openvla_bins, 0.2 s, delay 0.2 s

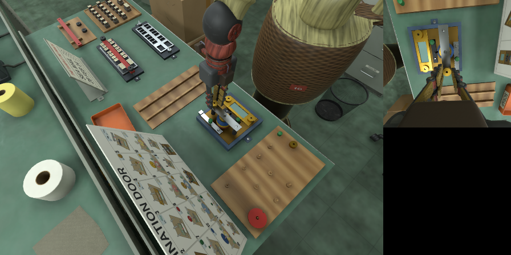R 76 -88 647, 5 46 88, -80 55 -25, 22. Base. Camera 635, -4 -47 -88

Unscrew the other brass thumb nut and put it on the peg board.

128 128 127 124 89 55 0 128 128 128
